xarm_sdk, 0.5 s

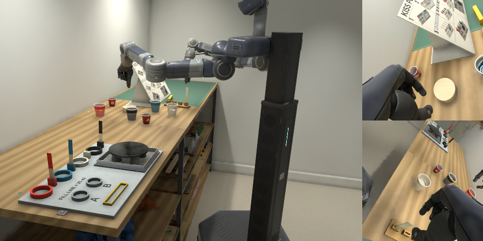R 537 -73 169, 1 -1 -100, -37 93 -1, 15, tips 15 26 124, 15 67 125, 6 44 74, -10 40 66, -21 39 60. L 635 307 172, -1 0 -100, -86 50 0, 10, tips 15 -29 124, 15 -64 126, 7 -44 74, -10 -40 66, -22 -39 60. Base. Camera -818 1478 538, 64 -71 -29, -74 -68 4
right.set_servo_cartesian([536.9, -73.5, 168.6, -179.6, 0.2, -158.5])
right.set_gripper_position(129)
right.move_thumb(15.2, 25.8, 124.4)
right.move_index(15.3, 67.3, 125.4)
right.move_middle(6.2, 43.6, 73.9)
right.move_ring(-9.7, 39.9, 65.9)
right.move_little(-21.1, 39.1, 59.8)
left.set_servo_cartesian([634.7, 307.1, 171.9, 179.8, -0.4, -120.3])
left.set_gripper_position(85)
left.move_thumb(15.3, -29.4, 123.8)
left.move_index(15.1, -64.4, 125.7)
left.move_middle(6.6, -43.7, 74.1)
left.move_ring(-10.0, -40.1, 65.9)
left.move_little(-21.6, -39.0, 59.7)
base.move(0.0, 0.0, 0.0)

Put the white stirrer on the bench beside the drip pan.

right.set_servo_cartesian([534.0, -66.8, 156.0, -180.1, -0.1, -156.6])
right.set_gripper_position(132)
right.move_thumb(15.2, 25.4, 124.5)
right.move_index(14.9, 67.5, 125.7)
right.move_middle(6.1, 43.6, 74.0)
right.move_ring(-9.7, 40.0, 65.6)
right.move_little(-20.9, 39.0, 59.9)
left.set_servo_cartesian([699.0, 416.0, 172.1, 180.2, -0.2, -88.9])
left.move_thumb(15.5, -29.5, 123.9)
left.move_index(15.2, -64.9, 125.3)
left.move_middle(6.6, -43.8, 74.2)
left.move_ring(-9.9, -40.1, 65.5)
left.move_little(-21.6, -39.4, 59.3)
base.move(-0.1, 0.0, 0.0)
